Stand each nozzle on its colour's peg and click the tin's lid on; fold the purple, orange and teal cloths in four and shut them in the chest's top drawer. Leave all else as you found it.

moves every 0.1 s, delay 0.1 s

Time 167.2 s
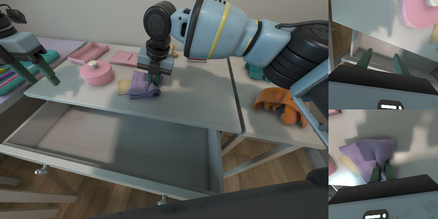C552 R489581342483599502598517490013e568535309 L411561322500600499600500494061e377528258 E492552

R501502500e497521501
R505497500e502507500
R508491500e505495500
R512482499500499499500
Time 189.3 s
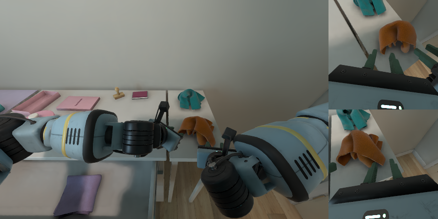C542 R547599313530557576595478478032e598538293 L513596324550567555574500433034e409561292 E500542

R499499501498497495500 L502504502
R498500501497497494500 L502504503
R499500501497497494500 L502504503
R499500501498497494500e493494502 L502505503
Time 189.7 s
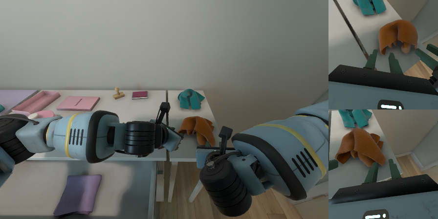C542 R546599313532557575594470483032e596537294 L514598325550567555574500433034e410562293 E500542

R499500501498497495500 L502505503
R499501501498497495500 L502505503
R500501502498498496500 L502505502
R501502503 L503504502
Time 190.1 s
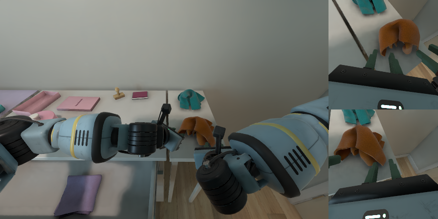C542 R546600314533557575592463488032e594536294 L514601326550567555574500433034e411563293 E500542

R501503504 L503503502
R502504504 L502503503
R502503504 L502503503
R502503504 L502503502
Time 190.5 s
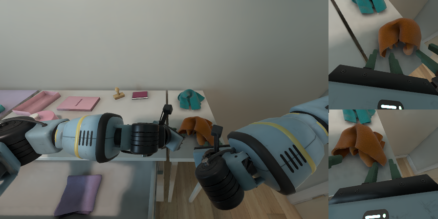C542 R546601315533557575592462488032e595536294 L515602327550567555574500433034e412564293 E500542

R502503505 L503503502
R502503505 L502503503
R502503504 L502503503
R502503504 L502503502
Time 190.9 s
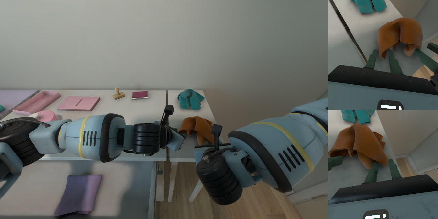C542 R547602317533557575592462488032e596537294 L516603328550567555574500433034e413565293 E500542

R502503504 L502503502
R502503504 L502503503
R502503504 L502503502
R501503503 L502502502
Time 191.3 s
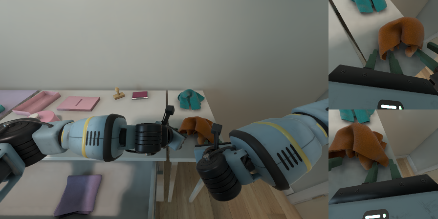C542 R548603319533557575592462488032e597537293 L517605330550567555574500433034e414565293 E500542

hold
hold
R500500500
hold
R501500500500500500508
